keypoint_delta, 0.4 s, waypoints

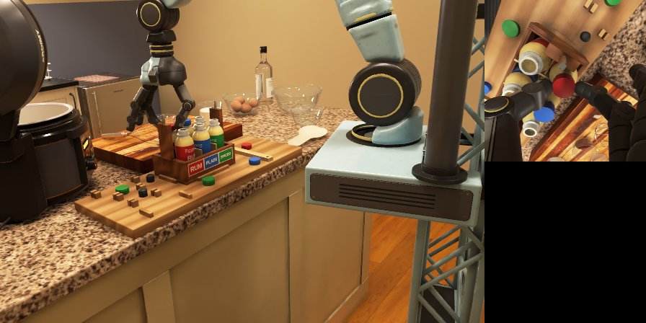R -215 294 1137, -2 100 0, -99 -2 16, 28, tips 0 -29 175, 30 95 176, 0 23 177, -30 95 176. Camera 470, -2 34 94, 100 5 0

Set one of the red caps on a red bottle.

R500502500508500498493500500t500496500i500500500m500505500r500500500
